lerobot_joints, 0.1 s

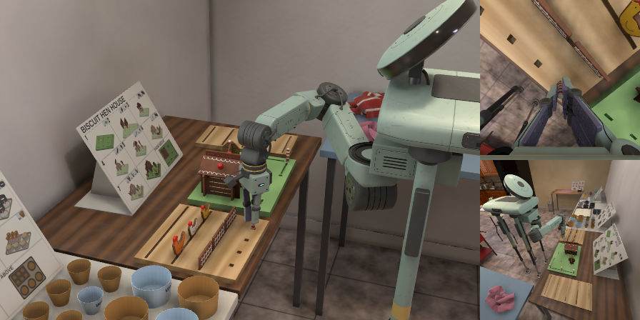R joints 64 106 -72 137 -66 90 31, 529 46 57, 0 0 -100, 70 -72 0, 7. Torso joints 557. Base. Camera 116 1370 926, 29 -85 -45, -95 -33 1
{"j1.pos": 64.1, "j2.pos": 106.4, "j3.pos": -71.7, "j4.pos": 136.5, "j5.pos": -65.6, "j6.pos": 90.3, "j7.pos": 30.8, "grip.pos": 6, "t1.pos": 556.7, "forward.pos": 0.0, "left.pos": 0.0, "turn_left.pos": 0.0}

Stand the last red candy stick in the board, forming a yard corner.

{"j1.pos": 64.1, "j2.pos": 106.4, "j3.pos": -71.7, "j4.pos": 136.5, "j5.pos": -65.6, "j6.pos": 90.3, "j7.pos": 30.8, "grip.pos": 4, "t1.pos": 556.7, "forward.pos": 0.0, "left.pos": 0.0, "turn_left.pos": 0.0}
